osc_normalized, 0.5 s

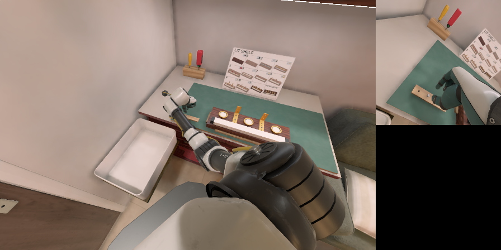R 539 -419 83, -1 0 -100, 49 -87 0, 8, tips 14 31 125, 15 63 125, 6 44 74, -10 40 66, -21 39 59. Base. Head -38 52. Camera 55 -50 711, 48 -38 -79, -61 -79 0

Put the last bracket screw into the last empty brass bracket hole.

[0.003, 0.003, -0.048, -0.002, 0.003, 0.009, 0.83, 0.000, 0.000, 0.000, 0.000, 0.000, 0.000, 0.000, 0.000, 0.000, 0.000, 0.000, 0.000, 0.000, 0.000, 0.000, 0.000, 0.000, 0.000, 0.000, 0.000]
